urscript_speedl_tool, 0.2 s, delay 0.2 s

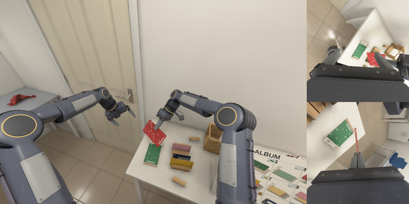R 19 557 469, -53 79 -32, -52 -60 -61, 1. L -169 532 510, 41 90 11, 87 -43 23, 108. Base. Camera 774, 0 61 79, 100 0 0

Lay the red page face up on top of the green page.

speedl(in_tool([-0.099, 0.090, 0.131, -0.70, -0.41, 0.65]), a=5) # right
rq_move(255) # right
speedl(in_tool([-0.001, -0.001, -0.001, 0.00, 0.00, 0.00]), a=5) # left
rq_move(4) # left
set_base([0.000, 0.000, 0.00])
